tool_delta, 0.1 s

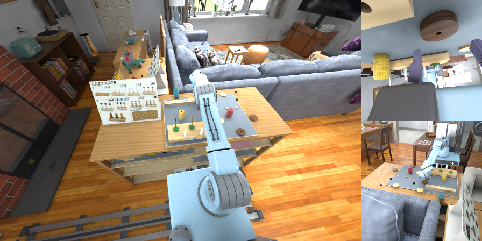R 129 654 681, 8 85 -53, 99 0 14, 72. Base. Head -10 52. Camera 716, 0 79 62, 100 0 0

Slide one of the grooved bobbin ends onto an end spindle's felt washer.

R508501514500500500500 B500500500
